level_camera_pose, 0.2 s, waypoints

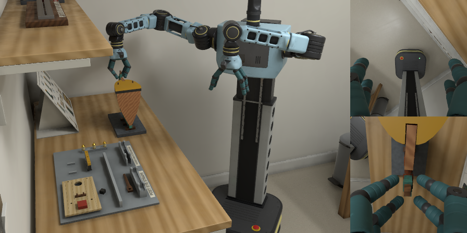R -275 588 1795, 4 100 -7, -92 1 -38, 24, tips 19 -21 131, 19 19 131, -19 15 131, -19 -15 130. L 204 511 1394, 0 100 0, -90 0 43, 112, tips 19 66 131, 19 -66 131, -19 -66 131, -19 66 131. Base. Camera 822, 0 41 91, 100 1 0
R431647699504600493408501462024t500500500i500500500m500500500r500500500 L551628599500600500410500543112t500500500i500500500m500500500r500500500 B500500500

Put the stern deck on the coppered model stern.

R431647699504600493408501462026i500502500m500505501r500495501
